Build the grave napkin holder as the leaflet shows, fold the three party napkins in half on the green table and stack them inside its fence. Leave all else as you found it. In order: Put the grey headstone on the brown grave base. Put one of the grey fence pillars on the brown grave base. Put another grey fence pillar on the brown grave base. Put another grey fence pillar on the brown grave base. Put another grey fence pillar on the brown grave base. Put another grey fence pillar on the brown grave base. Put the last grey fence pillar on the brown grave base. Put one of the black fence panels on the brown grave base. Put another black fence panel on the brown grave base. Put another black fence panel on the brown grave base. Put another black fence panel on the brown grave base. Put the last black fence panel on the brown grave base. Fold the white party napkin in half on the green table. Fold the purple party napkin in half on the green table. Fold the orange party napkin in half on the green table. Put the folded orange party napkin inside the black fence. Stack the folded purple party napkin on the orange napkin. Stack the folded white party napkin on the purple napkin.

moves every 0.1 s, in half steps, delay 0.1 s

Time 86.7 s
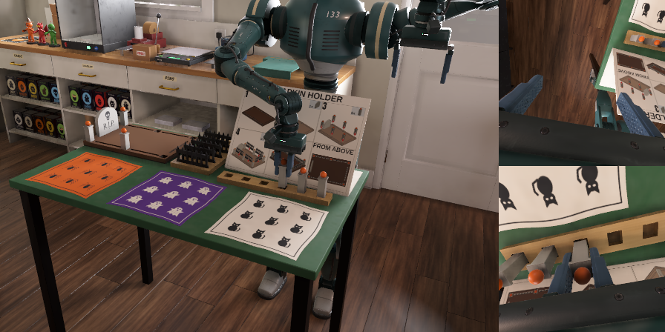C525 R532640545500600500408500539025e487572603 L615570536500600501409500542110e674516583

R489420504500500498500
R467436519e451466513
R442462533e433476528
R426484543500502500500e425488541
R422494544
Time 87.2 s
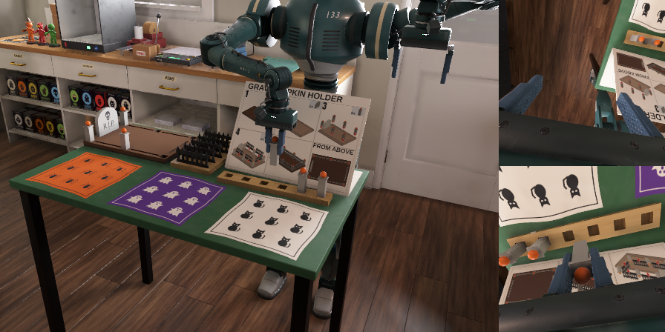C525 R521626551500600500408500539025e473565609 L615569536500600501409500542110e674516583

R422500544
R422502546
R422500546
R422500546
R422500546e448490561
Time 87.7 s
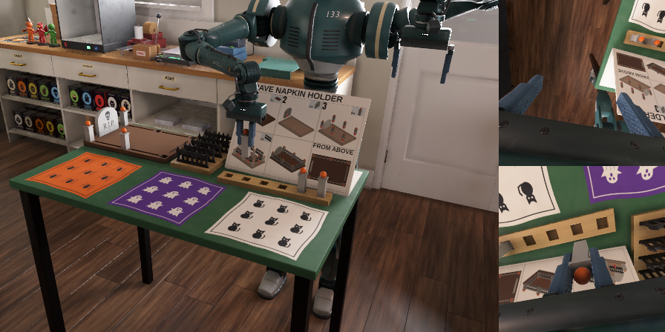C525 R500626563500600499408500540025e455565624 L615570536500600501409500542110e674516583

R422500544e452490563
R422500544e455488566
R422500546
R420500546
R422500546
